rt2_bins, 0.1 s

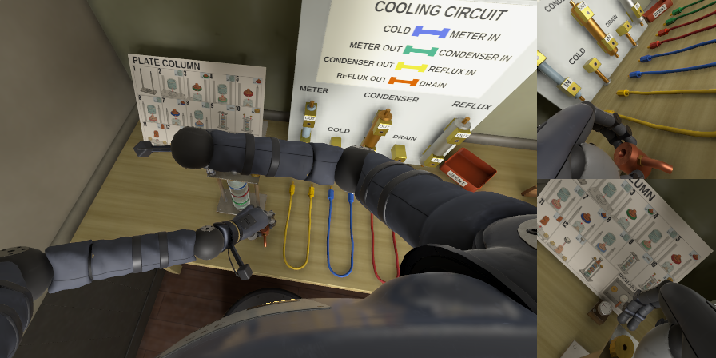R 504 26 222, 0 0 -100, 97 -25 0, 38, tips 14 18 124, 24 71 125, 6 72 125, -10 40 64, -22 39 59. L 353 -68 45, 11 -22 -97, -42 87 -24, 25, tips 15 -27 124, 24 -67 125, 6 -68 125, -10 -42 56, -22 -42 51. Base. Head -15 60. Camera 115 -18 753, 49 -13 -86, -27 -96 0

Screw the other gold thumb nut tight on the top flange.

0 132 131 128 128 128 141 188 128 128 128 128 128 128 128 128 128 128 128 129 128 128 128 128 128 128 128 128 128 227 128 128 128 128 128 128 128 128 128 128 128 128 128 128 128 128 128 128 128 128
